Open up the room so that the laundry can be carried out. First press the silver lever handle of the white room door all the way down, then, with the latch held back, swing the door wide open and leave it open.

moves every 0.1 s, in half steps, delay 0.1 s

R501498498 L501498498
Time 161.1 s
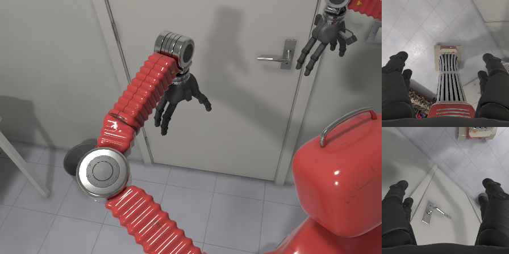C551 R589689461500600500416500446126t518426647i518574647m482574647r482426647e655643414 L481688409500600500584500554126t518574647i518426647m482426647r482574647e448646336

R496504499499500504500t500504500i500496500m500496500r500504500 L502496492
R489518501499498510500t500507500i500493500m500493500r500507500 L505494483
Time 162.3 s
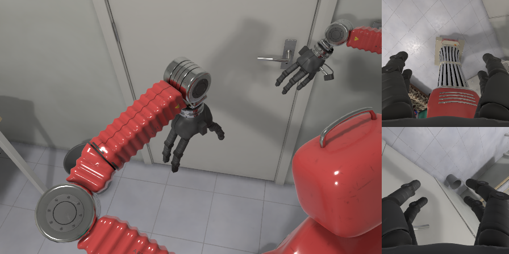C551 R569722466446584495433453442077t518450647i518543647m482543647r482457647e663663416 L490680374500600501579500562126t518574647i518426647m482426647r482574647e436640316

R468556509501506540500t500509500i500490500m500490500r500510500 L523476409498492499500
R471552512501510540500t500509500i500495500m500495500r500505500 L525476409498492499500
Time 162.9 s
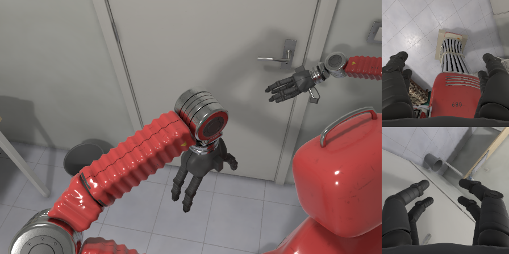C551 R559737469416555503452429448051t518465647i518532647m482532647r482468647e665675415 L496673346499600500574500568126t518574647i518426647m482426647r482574647e433635300

R486526513501520532500t500507499i500490498m500490498r500510498 L511486455499496498500
R488520511502520530500t500503500i500500499m500500499r500500499 L509490469
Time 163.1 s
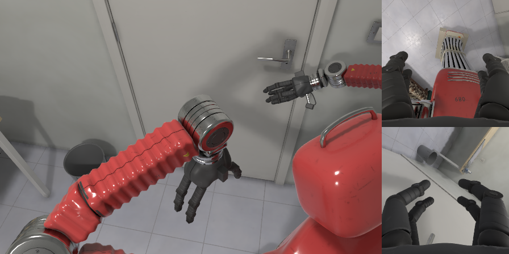C551 R557740471411544509457424451047t518467647i518530647m482530647r482470647e665680415 L497672340500600500573500569126t518574647i518426647m482426647r482574647e433634296

R491516510500518527500i500502500m500502500r500498500 L505494483500498500500
R491516510500520527500
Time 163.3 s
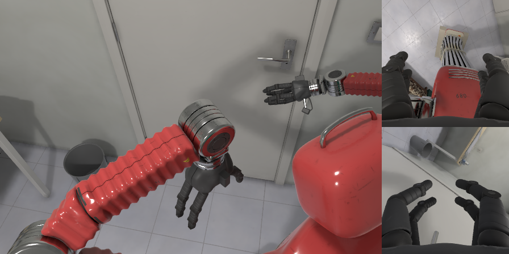C551 R556742472408535515462420453041t518470646i518527646m482527646r482473646e666684414 L498671337500600500572500570126t518574647i518426647m482426647r482574647e433633293

R491512508500520527500
R494510507501520525500
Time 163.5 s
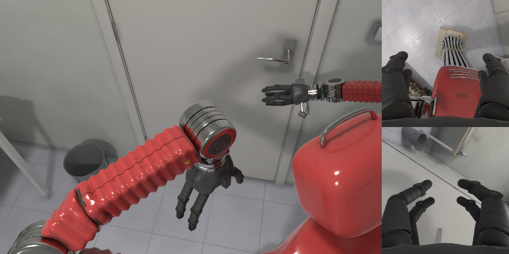C551 R555743474406526522466417456044t518469647i518530646m482530646r482470646e666689414 L498671337500600500572500570126t518574647i518426647m482426647r482574647e433633292

R496508507501522523500
R496508507501524523500
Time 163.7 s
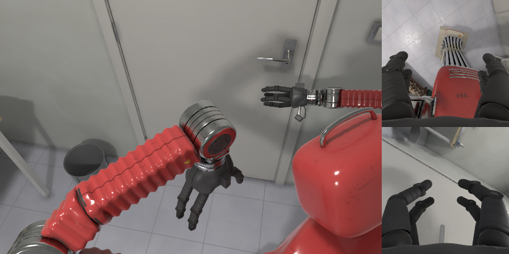C551 R554744475406518528471414458045t518469647i518530646m482530646r482470646e666695412 L498671337500600500572500570126t518574647i518426647m482426647r482574647e433633293

R498506508501524525500
R500504508501526525500
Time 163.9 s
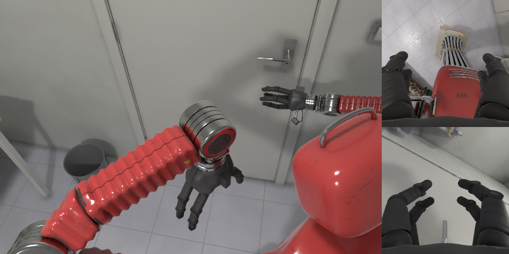C551 R554745476407510536475412460045t518469647i518530646m482530646r482470646e666700410 L498671337500600500572500570126t518574647i518426647m482426647r482574647e433633293

R501504511501528525500e494566471
R503502509501530525500e490568470
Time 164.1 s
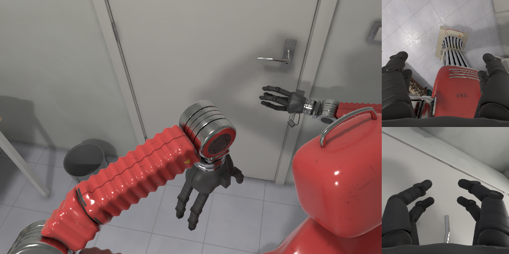C551 R554745477411502545479410462045t518469647i518530646m482530646r482470646e666707407 L498671337500600500572500570126t518574647i518426647m482426647r482574647e433633293

R505498510501532525500e487570465
R506498508501534525500e484572462
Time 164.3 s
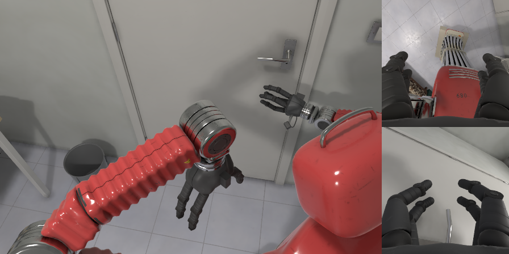C551 R554745479416494554483408464045t518469647i518530646m482530646r482470646e665713404 L498671337500600500572500570126t518574647i518426647m482426647r482574647e433633293

R507492511500534523500e480568463
R509490511498534520500
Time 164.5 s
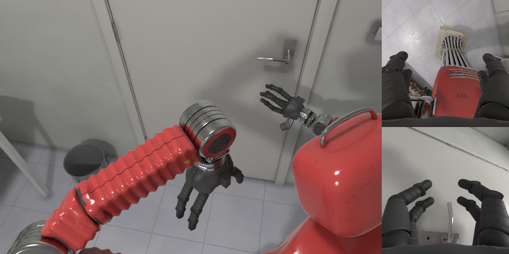C551 R555745480424487563487407465045t518469647i518530646m482530646r482470646e664721401 L498671337500600500572500570126t518574647i518426647m482426647r482574647e433633293

R509486511496534520500
R509482511494536519500
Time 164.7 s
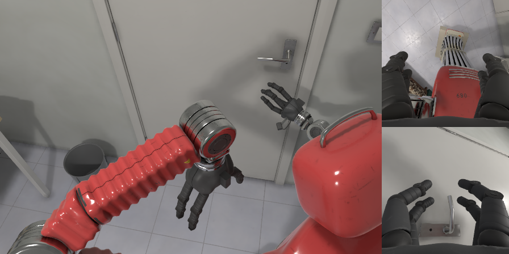C551 R556744481433483572490406468045t518469647i518530646m482530646r482470646e662727397 L498671337500600500572500570126t518574647i518426647m482426647r482574647e433633293

R509476513493536517500
R506474514490536514500
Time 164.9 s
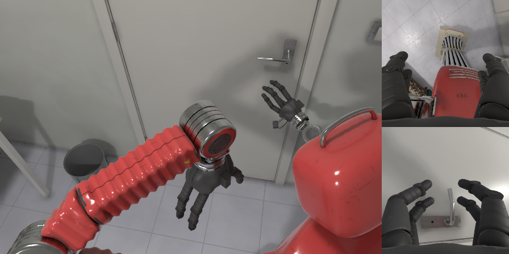C551 R558742483444480580492405471045t518469647i518530646m482530646r482470646e659733393 L498671337500600500572500570126t518574647i518426647m482426647r482574647e433633293

R506472514488536513500
R506468516486534513500e459522505
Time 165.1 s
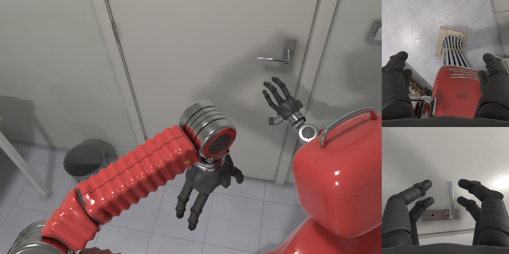C551 R559740485456481588494403476045t518469647i518530646m482530646r482470646e655737391 L498671337500600500572500570126t518574647i518426647m482426647r482574647e433633293

R503464518482534511500
R503462520481534509500
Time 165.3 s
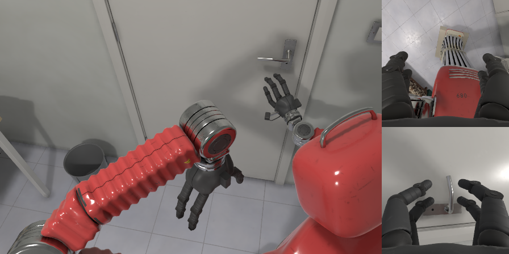C551 R560737487468484593495402482045t518469647i518530646m482530646r482470646e651740391 L498671337500600500572500570126t518574647i518426647m482426647r482574647e433633293

R503464518481532509500
R503464518483530508500
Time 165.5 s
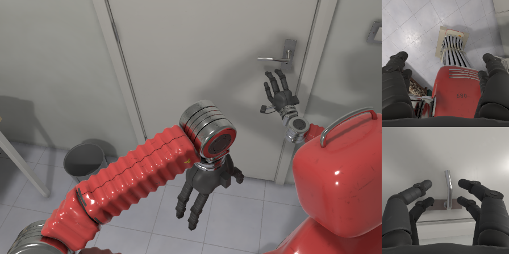C551 R560733489479490597497401490045t518469647i518530646m482530646r482470646e646742393 L498671337500600500572500570126t518574647i518426647m482426647r482574647e433633293

R502470513486524506500
R502478509489516503500
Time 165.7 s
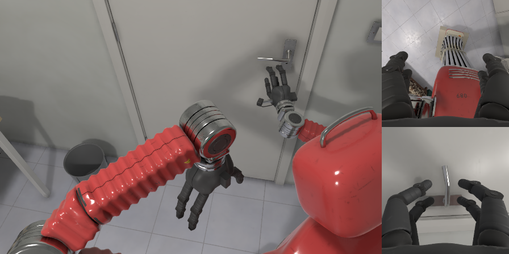C551 R561730491490496599499400496045t518469647i518530646m482530646r482470646e641743395 L498671337500600500572500570126t518574647i518426647m482426647r482574647e433633293

R501486504493510502500
hold
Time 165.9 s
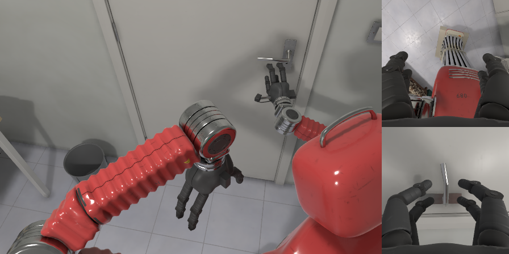C551 R561729492495500600500400500045t518469647i518530646m482530646r482470646e637744396 L498671337500600500572500570126t518574647i518426647m482426647r482574647e433633293

hold
hold
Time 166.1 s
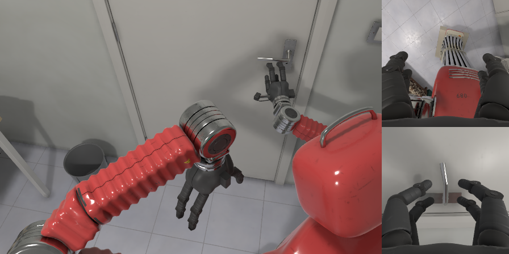C551 R561728492496500600500400500045t518469647i518530646m482530646r482470646e635744397 L498671337500600500572500570126t518574647i518426647m482426647r482574647e433633293

hold
R502496499 L502496499
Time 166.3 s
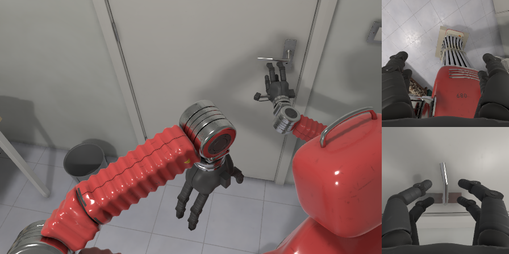C551 R561728492496500600500400500045t518469647i518530646m482530646r482470646e635744397 L498671337500600500572500570126t518574647i518426647m482426647r482574647e433633293

R502494499 L503494497
hold
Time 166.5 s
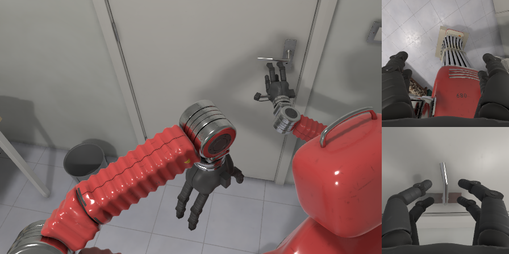C551 R561728492496500600500400500045t518469647i518530646m482530646r482470646e635744397 L498671337500600500572500570126t518574647i518426647m482426647r482574647e433633293

hold
hold
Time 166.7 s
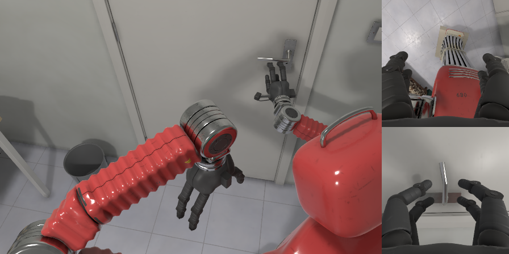C551 R561728492496500600500400500045t518469647i518530646m482530646r482470646e636744397 L499671337500600500572500570126t518574647i518426647m482426647r482574647e433632293

R499498512
R499498531
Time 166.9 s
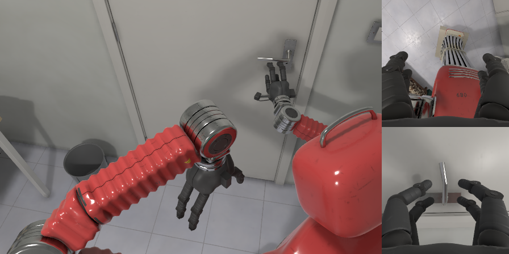C551 R561728492496500600500400500045t518469647i518530646m482530646r482470646e636744397 L498671337500600500572500570126t518574647i518426647m482426647r482574647e433632293

R497500553
R497502568
